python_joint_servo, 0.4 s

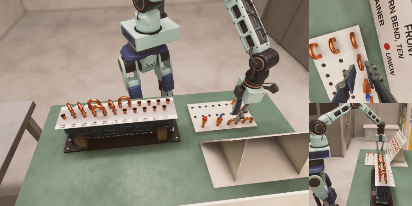R joints -17 58 -9 73 11 49 118, 624 126 80, 0 1 -100, 92 -38 -1, 27. Torso joints 430. Base. Camera 909 -430 713, -60 32 -73, 48 88 -1
arm.servo_j([-0.302, 1.019, -0.163, 1.282, 0.193, 0.859, 2.055])
arm.gripper.move(0.027)
torso.move(0.430)
base.move(0.000, 0.000, 0.000)

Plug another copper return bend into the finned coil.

arm.servo_j([-0.300, 1.052, -0.160, 1.278, 0.198, 0.830, 2.051])
